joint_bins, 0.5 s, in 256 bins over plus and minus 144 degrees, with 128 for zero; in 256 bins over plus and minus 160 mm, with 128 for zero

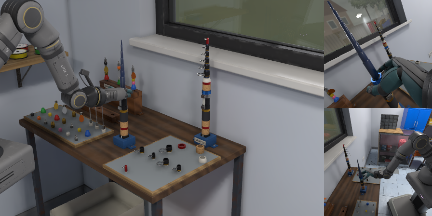R joints 15 42 2 116 11 -55 74, 601 -133 198, 92 26 -30, 27 -96 0, 26, tips 13 12 105, 12 66 106, 5 37 63. Torso joints 564. Base. Camera -677 -905 748, 83 41 -38, 43 -90 -2

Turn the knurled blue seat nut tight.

129 127 128 130 127 127 129 82 128 128 128 128 128 128 128 128 127 128 128 128 128
